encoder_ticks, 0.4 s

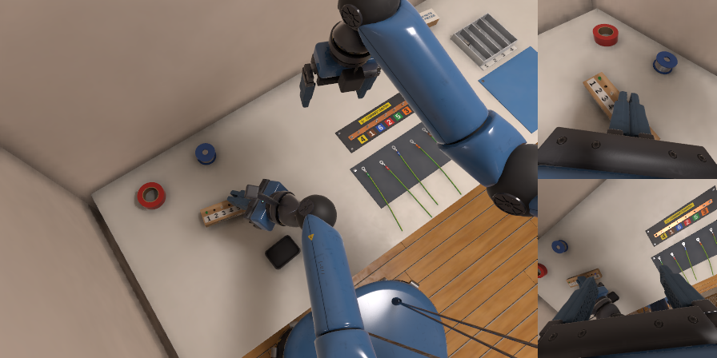R joints -24 33 84 1 -114 -144, 576 3 272, 5 3 -100, -21 -98 -4, 94. L joints -18 1 73 -55 -56 -97, 535 228 46, 60 52 -61, 64 -76 -2, 5. Torso joints 805. Camera 267 267 876, 32 -14 -94, -41 -91 0
1779,2425,3000,2054,755,410,94,1844,2059,2876,1418,1412,943,5,805

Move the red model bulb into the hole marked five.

1780,2425,3000,2054,755,410,94,1844,2064,2861,1412,1419,953,20,805
